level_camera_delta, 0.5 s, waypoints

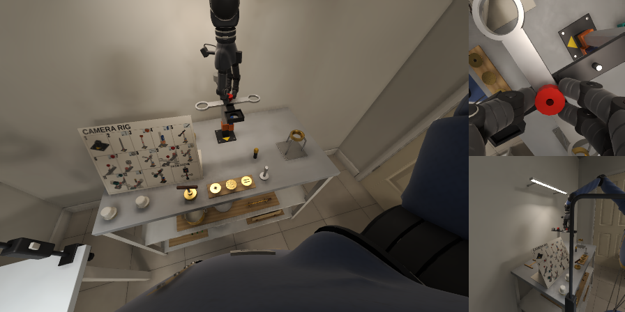R -25 326 555, 0 100 0, 34 0 94, 24, tips 0 -23 177, 15 22 179, -15 23 179. Base. Camera 660, 0 78 62, 100 0 0

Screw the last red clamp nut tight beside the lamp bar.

R498502502501611499481t500528486i500480491m500478490 B500500500
